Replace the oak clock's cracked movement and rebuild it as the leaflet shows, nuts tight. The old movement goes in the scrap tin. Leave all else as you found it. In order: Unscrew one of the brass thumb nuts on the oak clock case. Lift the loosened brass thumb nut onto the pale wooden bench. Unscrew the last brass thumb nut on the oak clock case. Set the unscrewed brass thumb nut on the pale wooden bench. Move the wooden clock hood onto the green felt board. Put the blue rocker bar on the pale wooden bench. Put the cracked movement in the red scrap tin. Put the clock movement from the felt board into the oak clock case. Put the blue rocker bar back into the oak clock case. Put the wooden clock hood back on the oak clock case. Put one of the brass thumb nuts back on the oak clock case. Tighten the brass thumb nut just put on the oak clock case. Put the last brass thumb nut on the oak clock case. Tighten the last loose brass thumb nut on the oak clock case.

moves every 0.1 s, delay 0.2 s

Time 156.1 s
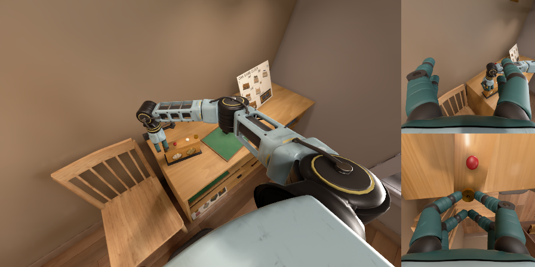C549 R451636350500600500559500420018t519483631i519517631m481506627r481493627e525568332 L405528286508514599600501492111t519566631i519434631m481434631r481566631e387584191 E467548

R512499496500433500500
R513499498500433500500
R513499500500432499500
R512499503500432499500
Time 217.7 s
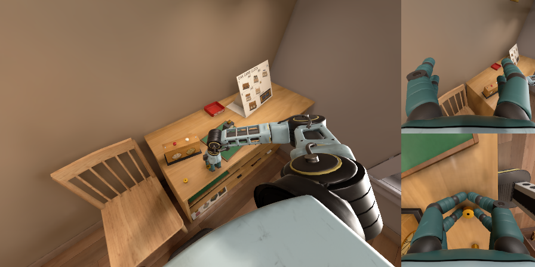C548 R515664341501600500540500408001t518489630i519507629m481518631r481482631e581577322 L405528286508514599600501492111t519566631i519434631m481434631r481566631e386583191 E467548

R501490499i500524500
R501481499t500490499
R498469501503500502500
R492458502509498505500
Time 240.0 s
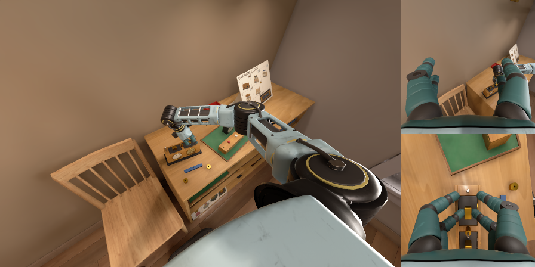C549 R487644366534593515540500408029t518477632i519523632m481512630r481487631e538574334 L405528286508514599600501492111t519566631i519434631m481434631r481566631e387583191 E467548

R501463500
R501458499
R501456499
R501455499
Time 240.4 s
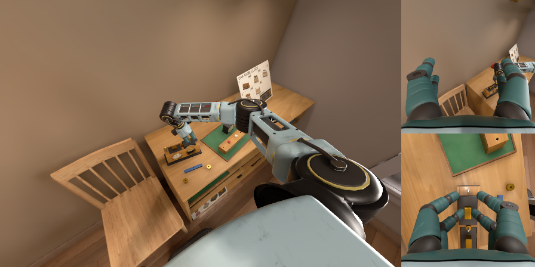C549 R487637366534593515540500408029t518477632i519523632m481512630r481487631e540571335 L405528286508514599600501492111t519566631i519434631m481434631r481566631e387583191 E467548

R501456499e502478504
R503456500e500472505
R510459504500499499500e508467504
R520465509500496499500e516471503
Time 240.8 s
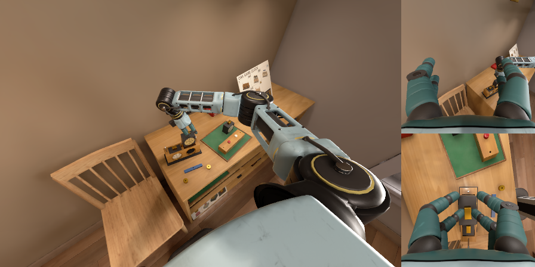C549 R487624366534593515540500408029t518477632i519523632m481512630r481487631e542565336 L405528286508514599600501492111t519566631i519434631m481434631r481566631e387583191 E467548

R536476517500493500500e531481501
R550487524500490500500e543489498
R558495528499488500500
R558498528500488500500
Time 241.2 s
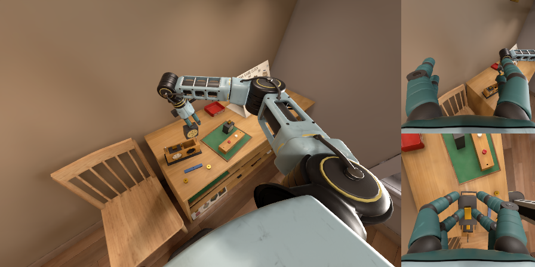C549 R493610369534593517544501410029t518477632i519523632m481512630r481487631e548555338 L405528286508514599600501492111t519566631i519434631m481434631r481566631e387583191 E467548

R548499522500490500500
R535498516500493499500
R520498509500496499500
hold
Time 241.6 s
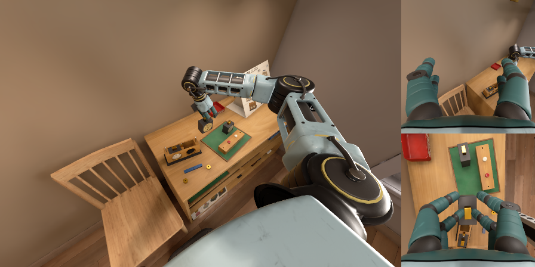C549 R511609379530593521556500417029t518477632i519523632m481512630r481487631e564554335 L405528286508514599600501492111t519566631i519434631m481434631r481566631e386584191 E467548

hold
hold
hold
hold
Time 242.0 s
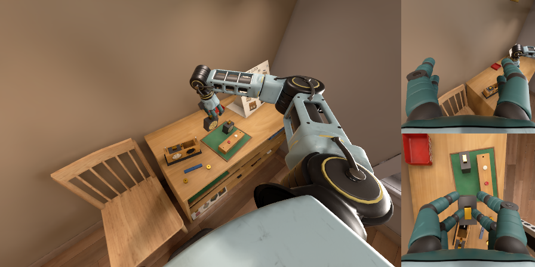C549 R517609381530593522559500419029t518477632i519523632m481512630r481487631e567554334 L405528286508514599600501492111t519566631i519434631m481434631r481566631e386584191 E467548

hold
R500499498
R499499498
hold
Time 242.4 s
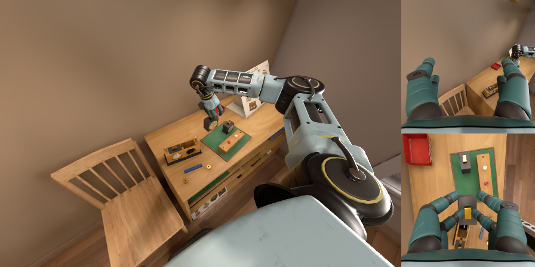C549 R517609381531593522559500419029t518477632i519523632m481512630r481487631e567554334 L405528286508514599600501492111t519566631i519434631m481434631r481566631e386584191 E467548

hold
hold
hold
B498495505
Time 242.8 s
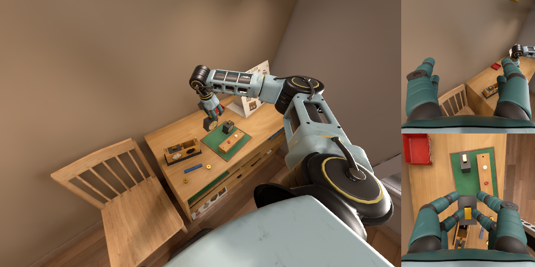C549 R516609381531593522559500419029t518477632i519523632m481512630r481487631e567554334 L405528286508514599600501492111t519566631i519434631m481434631r481566631e386584191 E467548

B496487513
B493477522
B490468531
B488459539
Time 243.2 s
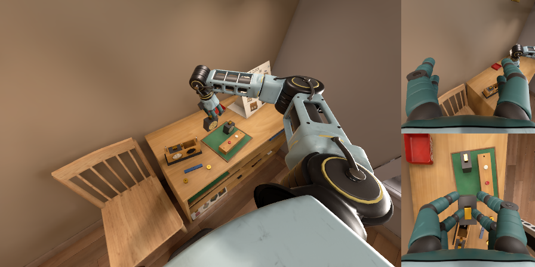C548 R517609381531592522559500419029t518477632i519523632m481512630r481487631e569554334 L405529286508514599600500492111t519566631i519434631m481434631r481566631e388584191 E467548

B486452547
B484445553
B483440558
B483436562
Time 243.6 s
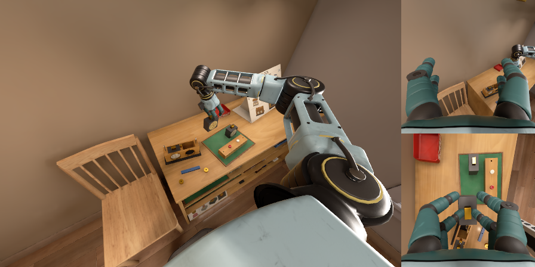C548 R517609381531593522558500419029t518477632i519523632m481512630r481487631e568554334 L405528286508514599600501492111t519566631i519434631m481434631r481566631e387583191 E467548

B482434564
B482433565
B482433565
B482434564
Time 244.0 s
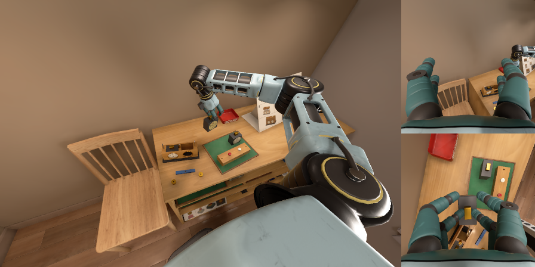C548 R516609381531593522559500419029t518477632i519523632m481512630r481487631e567554334 L405528286508514599600501492111t519566631i519434631m481434631r481566631e387584191 E467548

B483438560
B484443555
B486449550
B487456543
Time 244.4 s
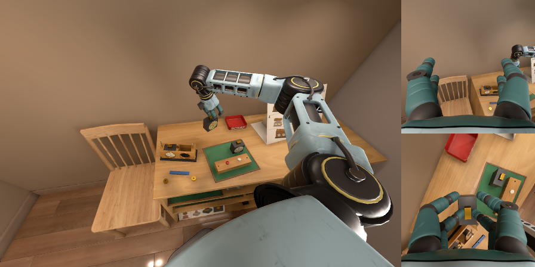C548 R516609381531593522559500419029t518477632i519523632m481512630r481487631e566554334 L405528286508514599600501492111t519566631i519434631m481434631r481566631e386584191 E467548

B489464535
B491473527
B495482518
B498492508
